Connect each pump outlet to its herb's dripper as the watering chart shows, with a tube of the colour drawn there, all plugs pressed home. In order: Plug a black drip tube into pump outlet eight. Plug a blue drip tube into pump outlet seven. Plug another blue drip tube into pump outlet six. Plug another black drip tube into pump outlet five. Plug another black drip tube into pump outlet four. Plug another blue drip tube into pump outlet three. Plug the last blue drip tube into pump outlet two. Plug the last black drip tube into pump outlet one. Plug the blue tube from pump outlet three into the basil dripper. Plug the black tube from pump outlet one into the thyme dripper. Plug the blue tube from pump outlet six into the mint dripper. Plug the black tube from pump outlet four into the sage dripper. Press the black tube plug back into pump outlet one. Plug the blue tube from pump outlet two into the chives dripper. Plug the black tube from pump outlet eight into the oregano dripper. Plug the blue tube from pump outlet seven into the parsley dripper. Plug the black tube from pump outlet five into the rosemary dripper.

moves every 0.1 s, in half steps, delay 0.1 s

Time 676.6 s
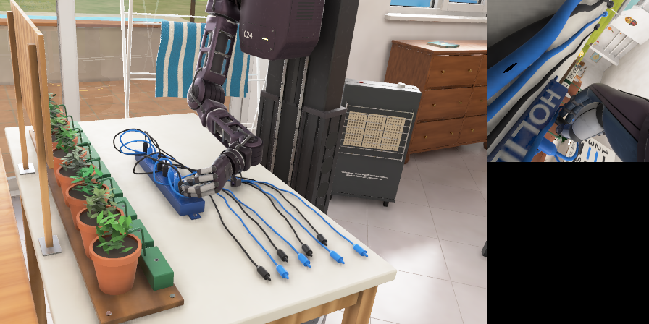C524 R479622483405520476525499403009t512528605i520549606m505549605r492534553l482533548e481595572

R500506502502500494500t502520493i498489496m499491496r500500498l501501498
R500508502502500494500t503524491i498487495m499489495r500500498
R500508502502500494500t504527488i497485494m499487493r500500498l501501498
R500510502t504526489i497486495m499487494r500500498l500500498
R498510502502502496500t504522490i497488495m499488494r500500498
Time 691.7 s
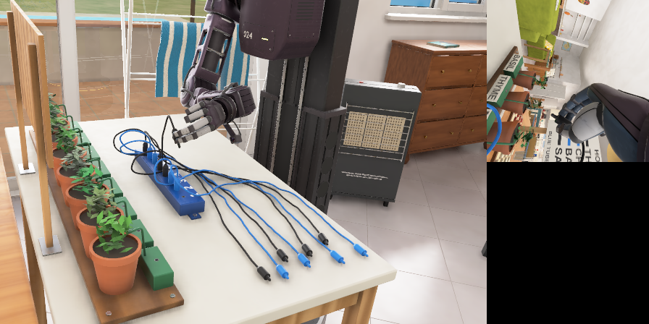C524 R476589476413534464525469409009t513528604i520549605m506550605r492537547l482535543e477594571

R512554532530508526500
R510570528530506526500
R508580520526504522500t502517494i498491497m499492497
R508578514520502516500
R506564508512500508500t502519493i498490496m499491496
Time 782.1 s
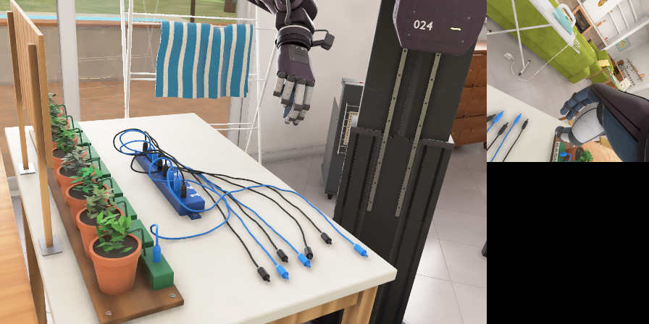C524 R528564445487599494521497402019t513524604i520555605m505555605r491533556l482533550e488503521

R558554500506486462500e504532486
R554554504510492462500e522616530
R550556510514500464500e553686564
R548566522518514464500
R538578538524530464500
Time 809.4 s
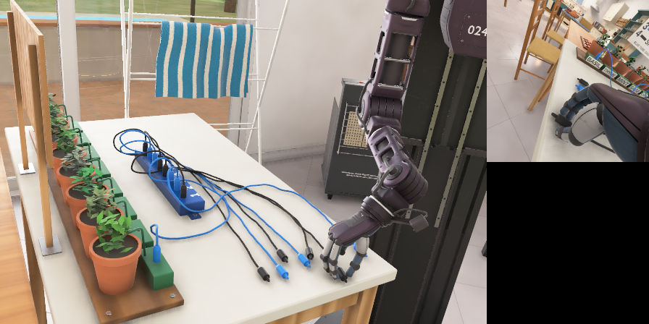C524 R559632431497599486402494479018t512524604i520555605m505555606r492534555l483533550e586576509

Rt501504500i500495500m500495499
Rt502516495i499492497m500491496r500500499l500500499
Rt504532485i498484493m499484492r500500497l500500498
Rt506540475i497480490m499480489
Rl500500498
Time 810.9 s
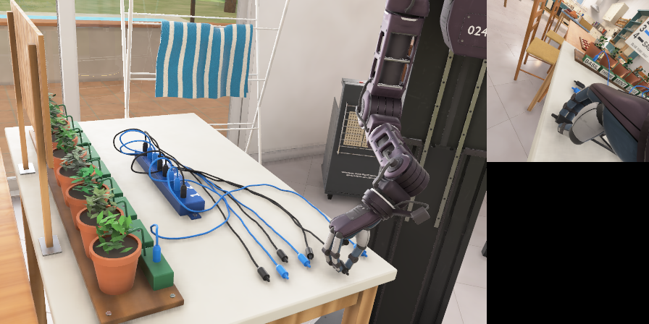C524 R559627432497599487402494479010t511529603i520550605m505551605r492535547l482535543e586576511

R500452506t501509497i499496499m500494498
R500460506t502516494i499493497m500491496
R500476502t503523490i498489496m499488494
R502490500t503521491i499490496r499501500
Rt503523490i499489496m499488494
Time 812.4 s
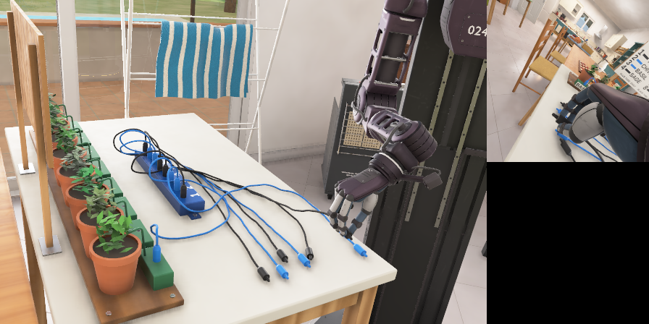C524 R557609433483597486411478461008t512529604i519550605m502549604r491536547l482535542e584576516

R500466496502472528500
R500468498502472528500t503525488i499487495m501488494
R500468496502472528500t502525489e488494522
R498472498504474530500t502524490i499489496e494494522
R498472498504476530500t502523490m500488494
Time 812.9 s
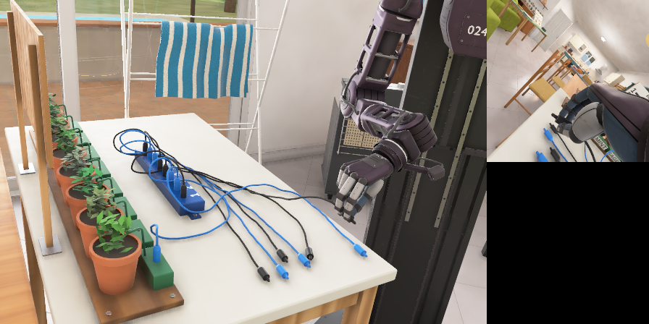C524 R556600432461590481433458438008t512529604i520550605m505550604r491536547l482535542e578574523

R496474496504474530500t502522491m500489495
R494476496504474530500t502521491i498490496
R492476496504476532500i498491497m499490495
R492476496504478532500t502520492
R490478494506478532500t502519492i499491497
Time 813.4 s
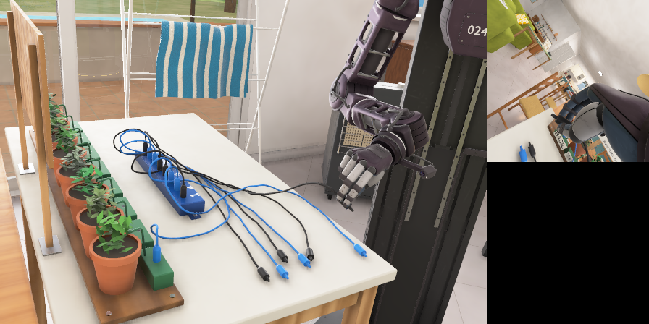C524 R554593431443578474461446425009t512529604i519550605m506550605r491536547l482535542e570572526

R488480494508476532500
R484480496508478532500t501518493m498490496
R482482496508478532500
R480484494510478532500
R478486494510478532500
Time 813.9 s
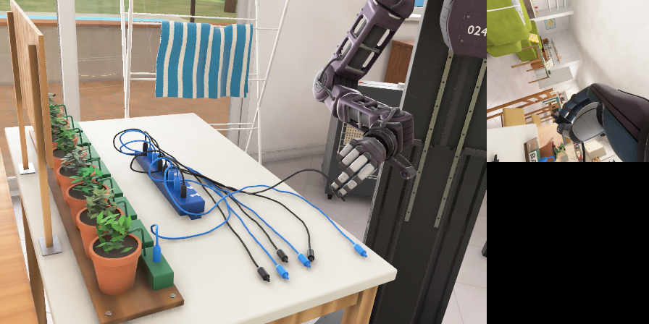C524 R549588430430564467489445417009t512529604i520549605m504550605r491536547l482535542e562568528

R476488494510480534500t502518493i498492497e446474502
R472490494512480534500i498493497m500491495
R470492494514480532500
R466494494514480532500i499492497
R462498494514482530500t502521491i499490496m500490495
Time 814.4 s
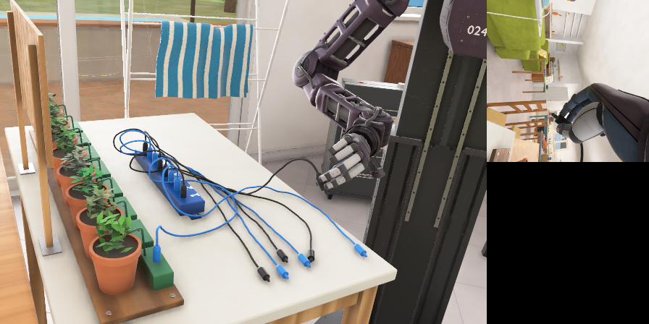C524 R541585429421545458521456413009t513529604i519550605m504549605r491536547l482535542e546560529

R456500492514482532500t502523490i498489496m500489494
R450504492516480530500t502524490i498489496
R446504492516480530500
R436506489518480530500
R424504485518480530500
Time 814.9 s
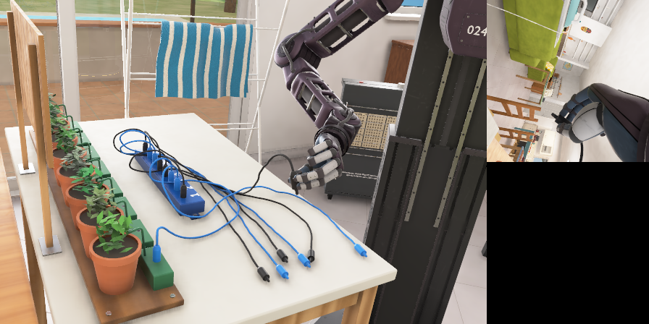C524 R529585427419530451543475413008t513529604i519550605m505549604r491536547l482535542e537553528

R420502483516482526500t501522491m500489495
R426502483512486520500e464462484
R446500488508490514500
R474500494t501520491i499490496m500490495
R494498498502500502500t501520492i499491497
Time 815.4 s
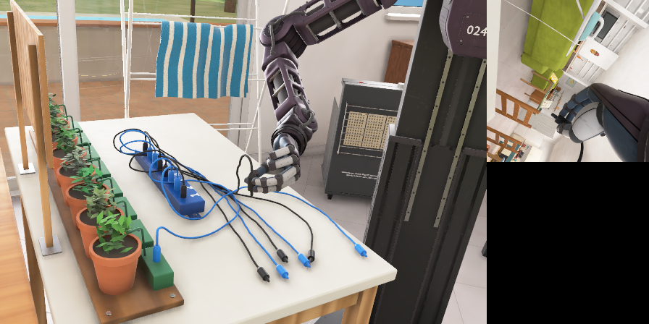C524 R512586423421521443557493418008t512529604i520550605m505550605r491536547l482535542e527543525

Rt501519492
hold
hold
Rt501519493i498492497m499491496
Rt501518493 B497495503
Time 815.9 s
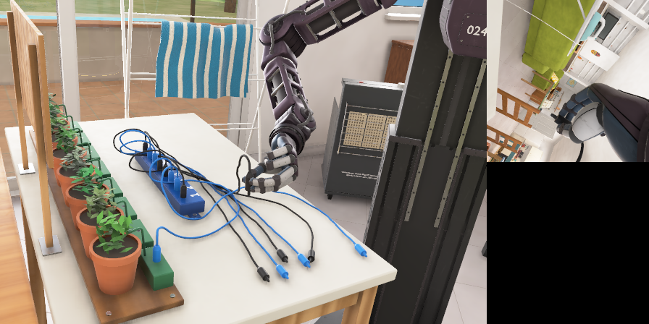C524 R512586423420521443557494418009t512529604i520549605m506550605r491536547l482535542e527543525

B492485509
B487474516
B482465522
B478458526
B475451530
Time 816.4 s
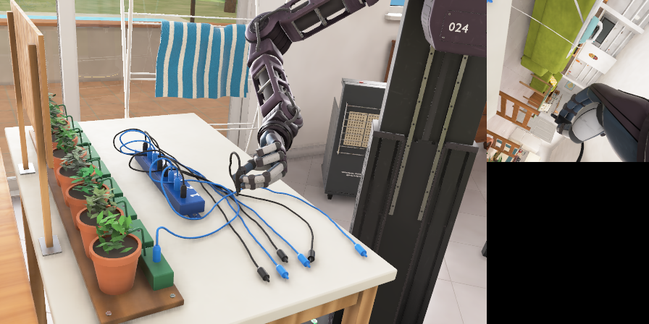C524 R505586427424521438562494422009t512529604i520550605m506550605r491536547l482535542e513543529

B474448532
B472445534
B472445534
B474448532
B476452530
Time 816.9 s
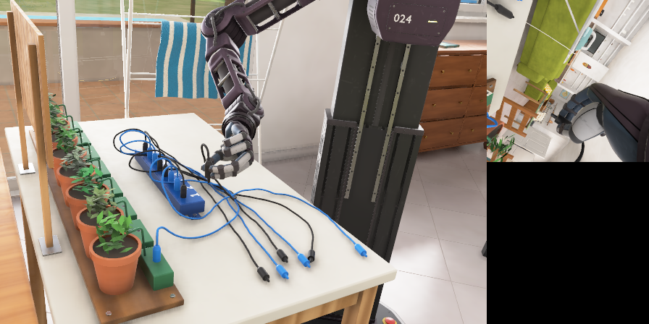C524 R491586433432521429571493430009t512529604i520550605m506550605r491536547l482535542e487543535

B479459526
B482467521
B487477514
B493486509
hold
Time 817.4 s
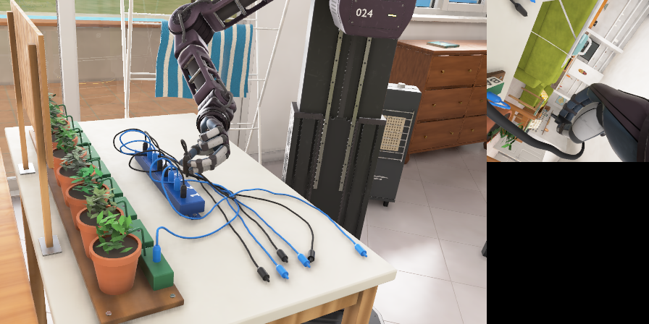C524 R484586436438521425576493435009t512529604i520550605m506550605r491536547l482535542e474543537

hold
hold
hold
hold
R476502506
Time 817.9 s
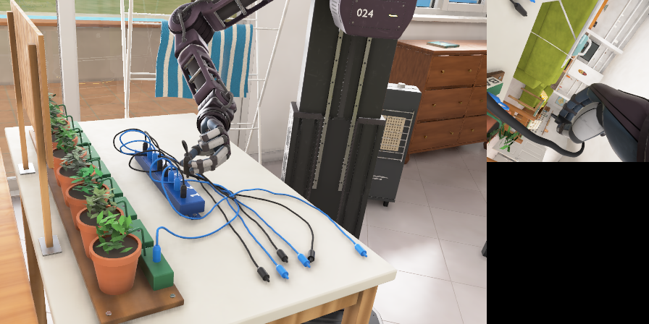C524 R484586435438521425576494435009t512529604i520550605m506550605r491536547l482535542e473543537

R454504512498502502500t502519493m498490495
R432516517496504504500
R422534519496504506500
R424556519498502502500
R440572516502498498500
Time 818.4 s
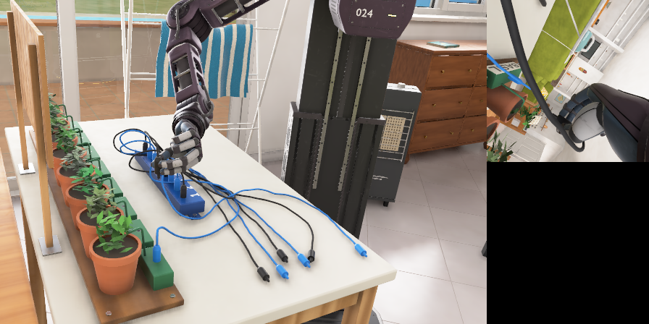C524 R468592439436518425575494434009t513529604i520550605m505550605r491536547l482535542e472541538

R462578510504498496500t502522490i499490496m500489494
R480572506504498496500t502525489i498489496m500488494
R492556502t503527487i498488495m500486493
R496540502t503528486i498487495
R500522500
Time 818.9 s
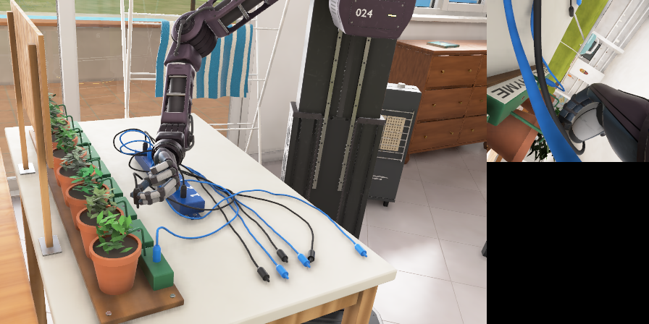C524 R462607441438521425576493435008t513529604i520550605m507550605r491536547l482535542e475547533

Rt501520492i498491497m497489495
R502500500t501517494i498494498m496490495
Rt501515494i498495498m497491495
Rt501513495i499495498m499492496
hold
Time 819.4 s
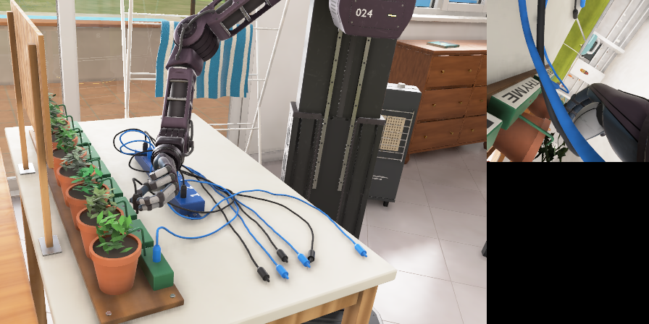C524 R462609441437521425576493435009t512529604i520550605m505550605r491536547l482535542e477548532

R504504502502500504500t502518493i499492497m499491495
R504514504506500512500t502523490i498490496m499488494
R506524504506500514500t503525489i498489496m499487494
R504528502t503526488i498488495m500487493
R502528500t503527488
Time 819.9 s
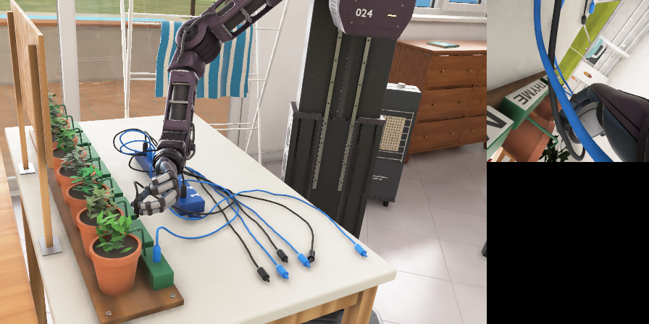C524 R462613442436519425576500435008t513529604i520550605m504549605r491536547l482535542e478550531

R502524500t503526488
R502518500t502525489i497490496
R504512500t502523490i497491497m498488494
R502506500t502521491m498489494
Rt502520492i499491497m499489495
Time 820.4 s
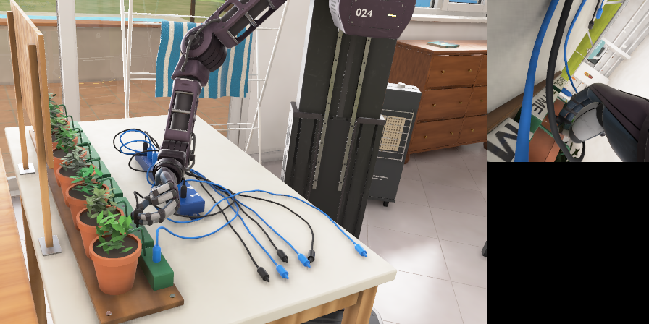C524 R462618442436518425576500435008t513529604i519550605m505550605r491536547l482535542e482554528

Rt502519492m500490495
hold
Rt501519493i499492497
Rt501518493
R504502498
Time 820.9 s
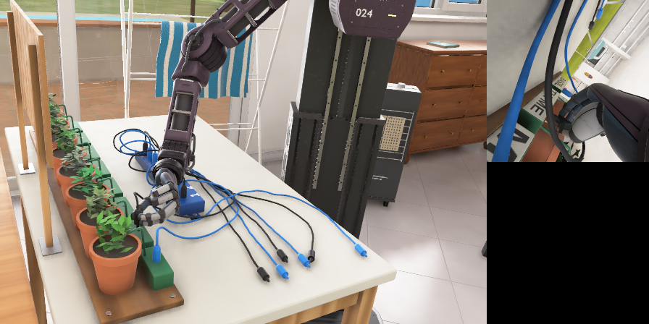C524 R462618442436519425576500435009t513529604i520550605m505550605r491536547l482535542e482554528

R506504496
R506506496
R504506498t501520492
R504504500
R504504500
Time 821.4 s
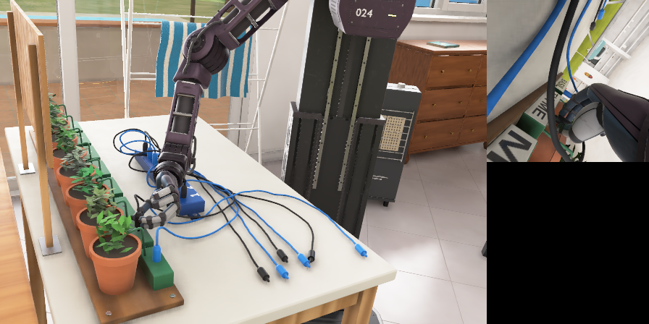C524 R463619441436519425576500435009t513529604i520550605m505550605r491536547l482535542e483555527

Rt502521491i498491496m499489494
Rt502520492i498491497m499489495
hold
Rt502522491
hold
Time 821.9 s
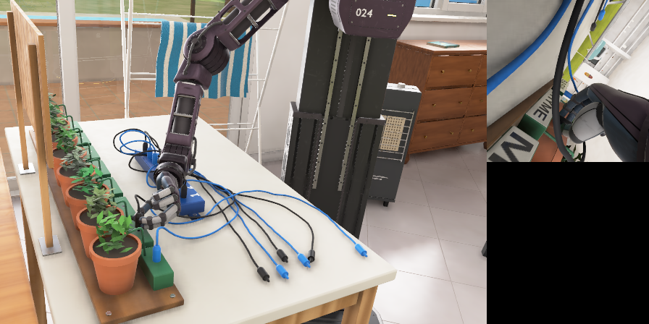C524 R463619441436519425576500435009t512529604i520550605m504550605r491536547l482535542e484555527

hold
Rt504528487i498487495m500485492
Rt505529485i498486494m500484491
R500502498
R500504500t505529485
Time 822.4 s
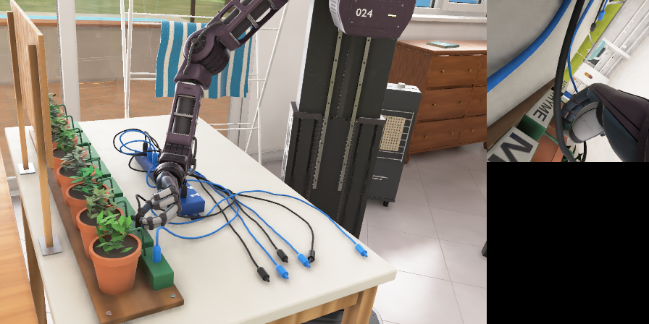C524 R463619441436519425576500435008t512529604i521549605m504550605r491536547l482535542e484555527

R500506500t505531483i497486493m501483490
R500508500502500500500t506535480i496483492m501481489
R500508500t507538476i496481491m501479487
R500510500504500498500t508539474i495480490
hold
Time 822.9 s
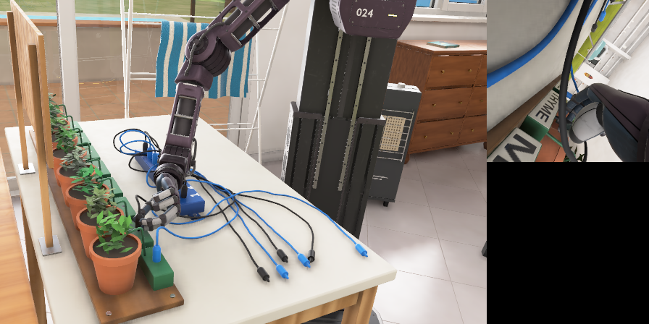C524 R463620441436519425576501435007t511530604i518549605m505550605r491536547l482535542e484555526

Rt508538475
hold
hold
R500502500t504523490i497489496m499487494
R500500500t500502500i500499500m500498500
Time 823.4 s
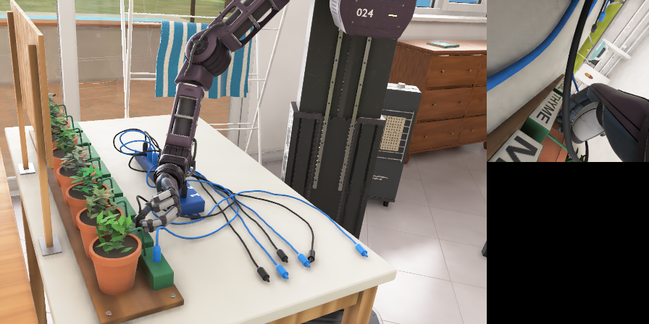C524 R463621441437520425576501435007t511530603i520549605m505551605r491536547l482535542e484555525

R500498500t500498500i500502500m500502500
R500498500502502500500t500497500i501504500m501504500
R500494498510510492500t500497499m500504499
R500490498518518484500
R506486498524524476500i500501500m500499500
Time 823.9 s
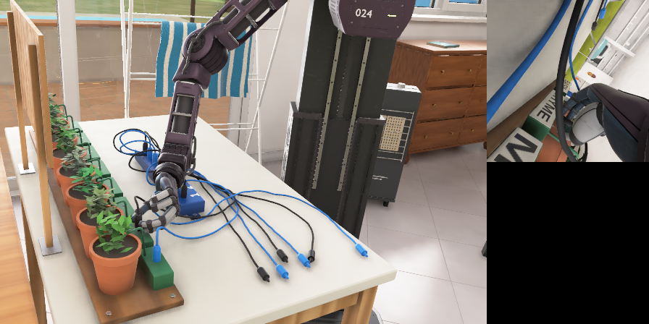C524 R461620441434527429573501432016t510526603i521554605m505555605r491536547l482535542e482554528

R512484500526528474500m500499500
R506482500522524476500t501498501r500499502l500499502
R502486496518522476500i499500500r500498503e500500516
R502490494516520478500t502499501m501501500r500498505l501498505
R502492494514518480500r500500504l500500503
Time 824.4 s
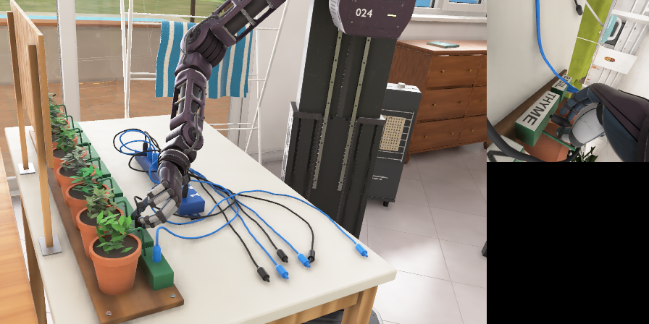C524 R463618441431550448561500420018t511524604i520554605m505554605r491535549l481534544e481553534

R500492498516520478500i500501500r500500502l500500502
R498490498518524474500r500500502l500500501
R496490498518524470500l500500501
R498490498516524470500l500500501
R498488498514524468500r500500502l500500501
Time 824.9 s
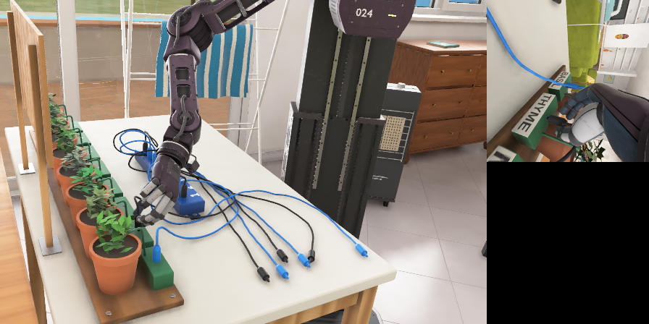C524 R463616441437570468546500411019t512524604i520555605m506555605r491534553l481534548e473543528

R498488498514524468500l501500501
R498490498512524468500
R498494498510524468500l501500501
R498496498508524466500
R498496496508524466500
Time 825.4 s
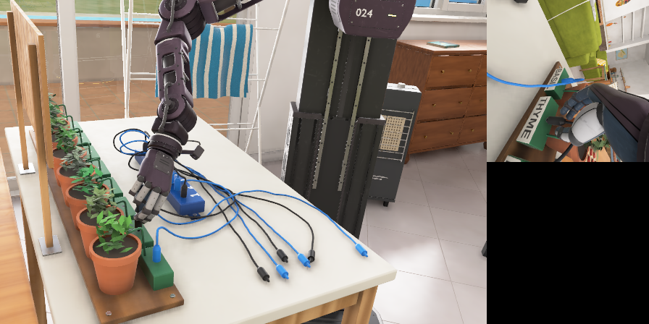C524 R462615441457589489524500403019t512524604i520555605m506555605r491534555l482533549e469534520

R498496498506520472500l500499501
R500496498504514478500
R500498500502508488500
hold
hold
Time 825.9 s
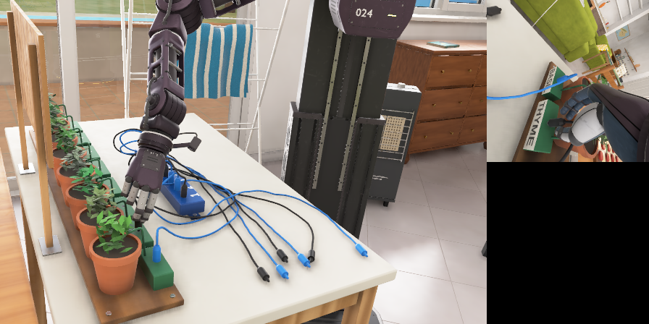C524 R462615441471595496514500401019t512524604i520555605m506555605r491534555l482533550e468531518

R502500502500500500500t500503500i500497500m500497500
Rt500505500i500496500m500496500
Ri500496500m500496500
Rt500504500i500495500m500496500
R502502502t500501500i499500500m499500500
R504504504t501511496i499495498m499495498r500500499l500500499
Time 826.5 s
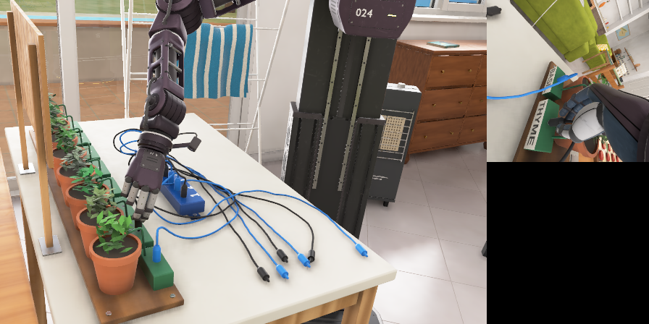C524 R462615441471596496514500401010t512529604i520551605m506551605r491534555l482533550e468531518

R504506504t500502500i500498500m500497500r500499500l501500500
R504508502t502515494i499492497m500493497r500500499l500500499
R504512504t504528485i497486494m499485492r500500498l501501498
R502514504t506538474i496482490m499480487l501500498
R502514504t506535477i497484492r500500498l501500498
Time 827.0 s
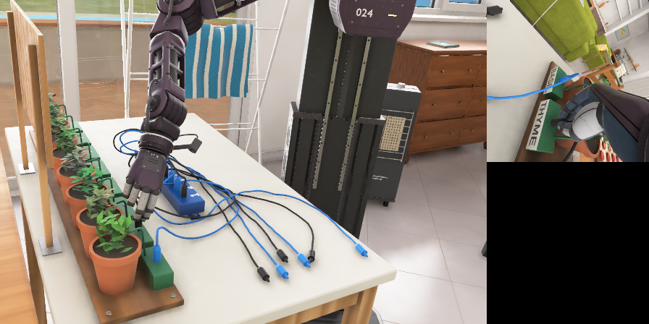C524 R463616441471595495514499401002t512533603i519546604m504550605r491534554l482533549e469532518

R502514502t506531478i497483491m503480488r500500498l500500498
R504514498t504528481i496486493m502477487r500500498
R504514498t503525484i496487494m501478488r500500498l500500498
R502512500t503522487i496489495m501479489r500500498l500501498
R500512502t504521488i498491496m501479490r500500498
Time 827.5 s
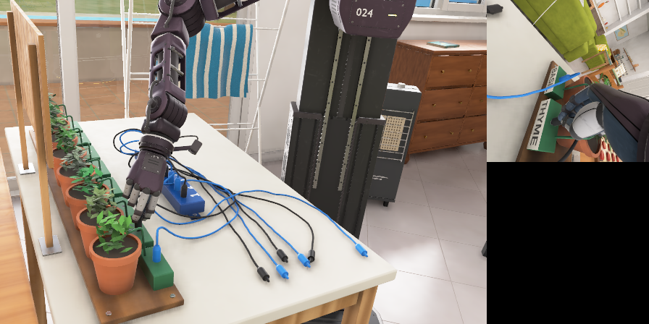C524 R463616441470595495513499401000t512540600i518541603m503554606r492534551l482533546e469533518

Rt505519490m501480491r500501498l500501498
Rt505518491i500494497m501482492r500501498
Rt503515493i498495498
Rt503512494i498497498m500484493r500501499l500501499
Rt502507497i499499499m503488495
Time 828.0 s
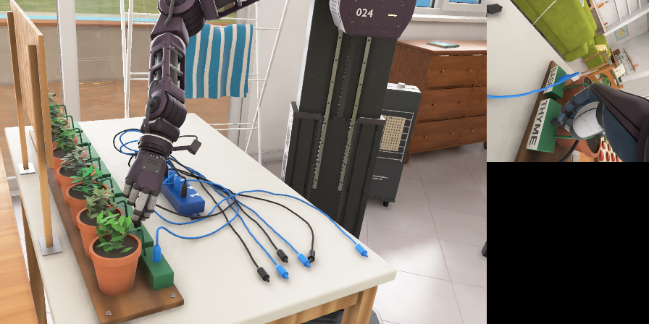C524 R462616441470595495513499401000t512539601i520542603m502553606r492535548l482534543e469533518

R502510502t502505498i500500499m502488495l500501500
R502504502t502498501i500505501m501493497r500500502l501498502
R502500502t501489503i501511503m501499499r500499503l500499504
Rt501486503i501512503m501501499r500499507l500499504
R502498500t501487503i501514503m501501499l500499503
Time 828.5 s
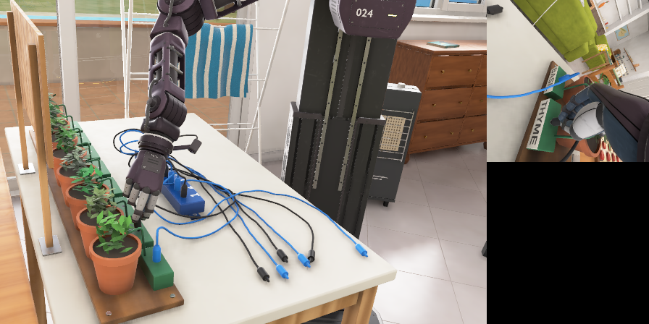C524 R462616441471595496514500401004t512533603i519544603m504555606r492535550l482534546e469532518

R502494498t500493501i501513502m502500499l500500501
R502492500i500503500m501500500l500500501
R502494502i500499500l500500501
hold
Rl501500501
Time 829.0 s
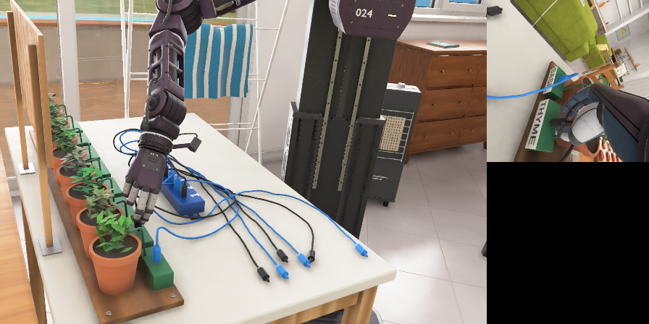C524 R462615441471596496514500401020t513524605i520556605m505555605r492534555l481533548e468531518

Rl501500501
Rt500505500i500494500m500495500l501500502
R498498498
R496498496t500505500i500494500m500494500
Rt500502500i500498500m500499500
Rt501512496i499493497m500494497r500500499l500500499
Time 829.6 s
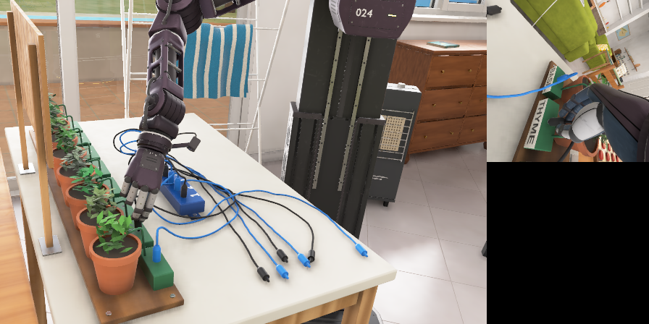C524 R462615441471595496514500401010t513528605i520550606m505550606r492534555l482533550e468531518

Rt503524489i497488495m499489494r500500498l500500498
R504500502t503524489i497487495m499489494
R506502502t502518491i498491496m499490495r500500498l500500498
R506506504t502517492i498489496r500500498l500500498
R506510504t502518491i498488495m500489494r500500498
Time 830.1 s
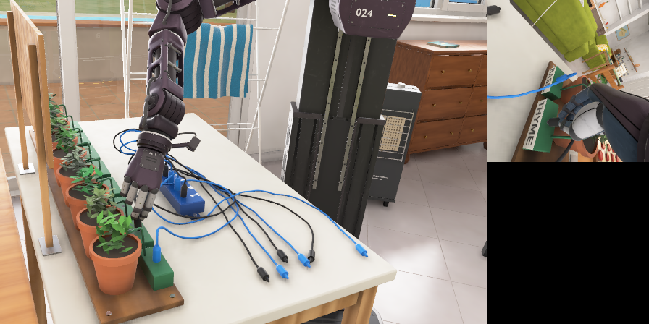C524 R462615440471595495514499401000t514536602i520547605m504548605r492534553l482533548e468531518

R504514506t502516493i498489496m500489495r500500498l501500498
R502518506t502518491i497489495r500500498
R502520508t501518491i497488495m500488494r500500498l500500498
R502520506i497488495r500500498
R504522506t501515493i498489495m501489495r500501498l500500498
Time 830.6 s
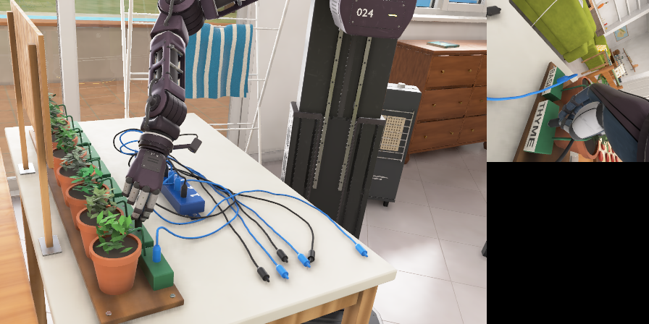C524 R463615440470595495514499401000t514537602i520547605m503548604r492534550l483533545e469532518

R502520504t501514494i498490496m501490496l500501498
R502520502t501512495i498491496r500501499
R500520504t500511495m501491496r500501499
Rt500510496i498492497l500501499
Rm501492497
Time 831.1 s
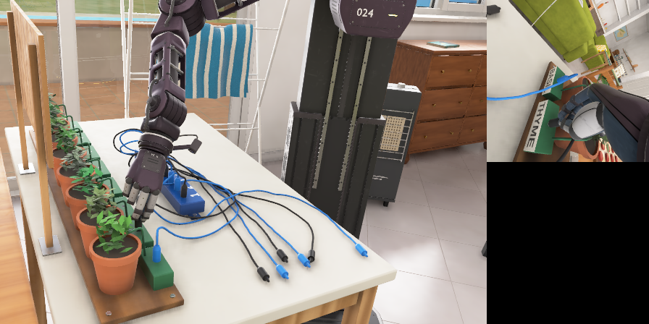C524 R462615440470595494514498401000t515537602i521546605m505548605r492536547l482535543e469533518

Rr499501499
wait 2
R502520508
R504520512
R502520514
R502516510
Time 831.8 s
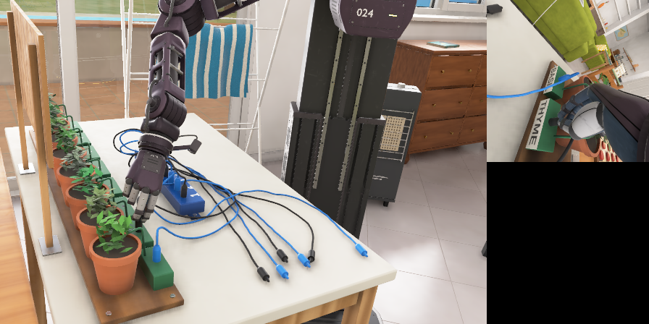C524 R462616441470595495514499401000t516536602i521546605m505548605r491536547l482535542e469533518

R504514510t499509497i497493497
R506514508t499508497m500493497
Rt499507497
R504514506t498506498i498493498
Rt498505498i499494498m500494498
Rt498502500i499496499m500496499l500500501
